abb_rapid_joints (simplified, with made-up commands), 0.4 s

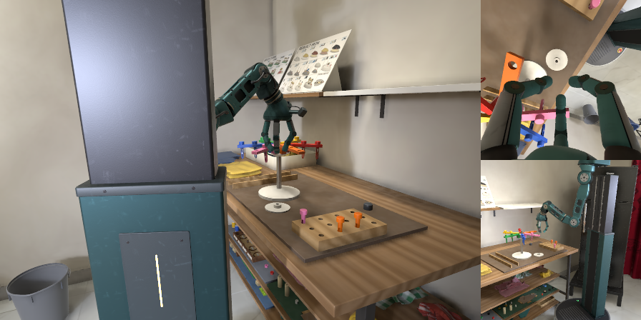R joints 44 4 119 -18 -87 -155, 315 -273 239, 1 0 -100, -29 96 0, 32, tips 0 -25 152, 21 12 152, -21 12 152. Torso joints 839. Base. Camera -590 -144 401, 98 0 -21, -1 -100 -3
MoveAbsJ [44.0,4.0,119.4,-18.0,-87.1,-155.5], v10, fine, tool0;
g_MoveTo 31.7;
Set_thumb [0.0,-24.8,152.4];
Set_index [20.6,11.9,152.2];
Set_middle [-20.6,11.9,151.9];
Set_torso [838.5];
Set_base [0.0,0.0,0.0];

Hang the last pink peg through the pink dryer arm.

MoveAbsJ [57.0,-2.7,116.9,-17.2,-78.0,-155.4], v300, fine, tool0;
g_MoveTo 31.8;
Set_thumb [0.0,-24.7,152.5];
Set_index [20.4,11.7,151.7];
Set_middle [-21.0,12.0,151.9];
Set_base [-0.2,0.0,0.0];
